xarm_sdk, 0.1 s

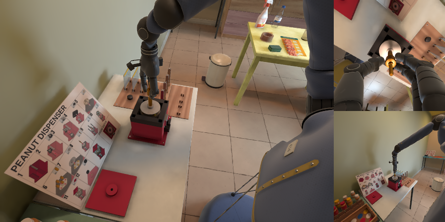R 715 -56 258, 0 0 -100, 74 -67 0, 26, tips 0 -25 176, 15 24 178, -15 24 178. Base. Camera 402 451 788, 28 -61 -74, -89 -46 5
arm.set_servo_cartesian([715.5, -56.3, 257.9, 179.8, 0.2, 48.0])
arm.set_gripper_position(144)
arm.move_thumb(0.0, -24.7, 176.5)
arm.move_index(15.2, 23.7, 178.1)
arm.move_middle(-15.2, 23.6, 178.3)
base.move(0.0, 0.0, 0.0)

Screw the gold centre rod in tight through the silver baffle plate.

arm.set_servo_cartesian([715.4, -56.6, 257.7, 179.9, 0.2, 67.0])
arm.set_gripper_position(145)
arm.move_thumb(0.0, -24.5, 176.4)
arm.move_index(15.2, 22.9, 178.0)
arm.move_middle(-15.2, 23.9, 178.3)
base.move(-0.1, 0.0, 0.0)
